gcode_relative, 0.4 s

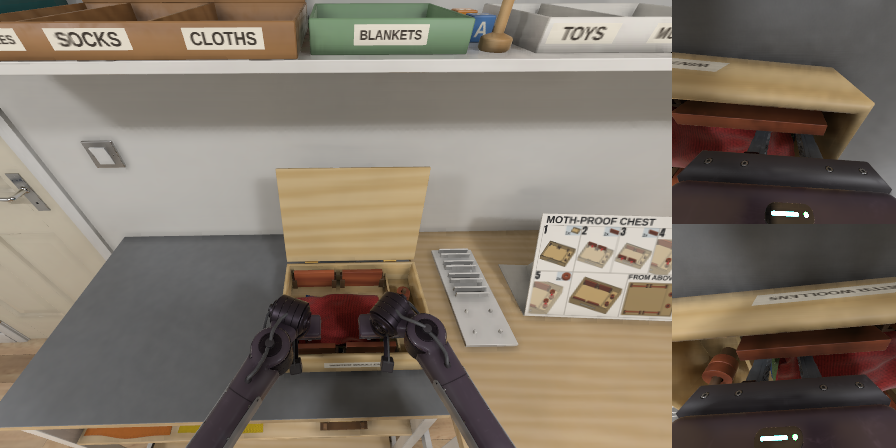R 488 -110 836, 26 0 -97, -2 100 0, 34. L 485 91 836, 26 0 -97, -2 100 0, 34. Base. Head 0 42. Camera 138 0 1548, 74 0 -67, 0 -100 0

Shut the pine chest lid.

T1 G91 G1 X-0.2 Y-3.4 Z0.1
T2 G91 G1 X-0.7 Y3.0 Z0.6 A0.0 B0.1 C0.2 S33.9
